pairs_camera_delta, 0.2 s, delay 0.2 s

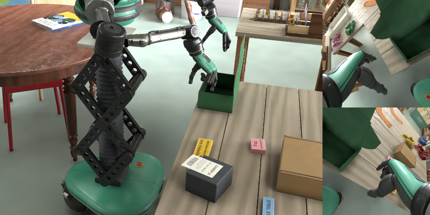R 160 -91 1726, -23 83 50, 95 32 -8, 49, tips 15 3 125, 15 91 126, 6 43 75, -10 40 66, -22 39 59. L 256 -300 2110, -23 82 52, -95 -32 8, 96, tips 15 13 123, 21 -102 125, 4 -106 126, -13 -107 122, -28 -103 103. Base. Camera 1710, 3 -88 -48

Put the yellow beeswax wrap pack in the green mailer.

R: grip=+47 thumb thumb_x=+0 thumb_y=-15 thumb_z=-2 index index_x=+6 index_y=+15 index_z=-1 middle middle_x=-2 middle_y=+61 middle_z=+51 ring ring_x=-2 ring_y=+55 ring_z=+57 little little_x=-6 little_y=+46 little_z=+49 | L: position x=+0 y=+0 z=+0 thumb thumb_x=+0 thumb_y=+0 thumb_z=+0 index index_x=+0 index_y=-4 index_z=-2 middle middle_x=+0 middle_y=+0 middle_z=+0 ring ring_x=+0 ring_y=-1 ring_z=+0 little little_x=+0 little_y=-2 little_z=-1 | base forward=+0 left=+0 turn_left=+0.0
